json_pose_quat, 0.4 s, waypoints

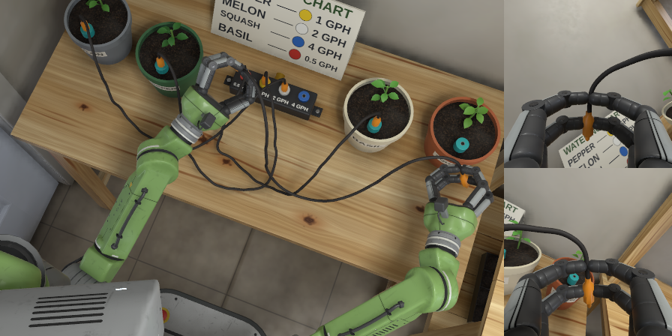R 586 -427 1037, 99 -2 -13, 5 -87 49, 0, tips 19 -9 129, 18 7 130, -18 12 128, -18 -12 129. L 609 34 1113, 88 -37 30, -17 -83 -53, 0, tips 18 8 128, 18 -6 130, -18 -11 128, -18 13 128. Base. Camera 102 -175 2226, 27 10 -96, 36 -93 0
{"right": {"position": [0.586, -0.427, 1.037], "rotation": [0.174, 0.729, 0.187, 0.635], "gripper": 0.000, "thumb": [0.019, -0.009, 0.129], "index": [0.018, 0.007, 0.130], "middle": [-0.018, 0.012, 0.128], "ring": [-0.018, -0.012, 0.129]}, "left": {"position": [0.609, 0.034, 1.113], "rotation": [0.078, -0.519, 0.282, -0.803], "gripper": 0.000, "thumb": [0.018, 0.008, 0.128], "index": [0.018, -0.006, 0.130], "middle": [-0.018, -0.011, 0.128], "ring": [-0.018, 0.013, 0.128]}, "base": [0.000, 0.000, 0.000]}

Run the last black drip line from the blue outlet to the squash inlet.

{"right": {"position": [0.622, -0.429, 1.046], "rotation": [0.088, 0.694, 0.095, 0.708], "thumb": [0.019, 0.009, 0.116], "index": [0.018, -0.021, 0.106], "middle": [-0.018, -0.015, 0.108], "ring": [-0.018, 0.015, 0.108]}, "left": {"position": [0.643, -0.021, 1.069], "rotation": [-0.002, -0.573, 0.060, -0.817], "thumb": [0.019, -0.010, 0.115], "index": [0.018, 0.022, 0.105], "middle": [-0.018, 0.015, 0.109], "ring": [-0.018, -0.014, 0.109]}}
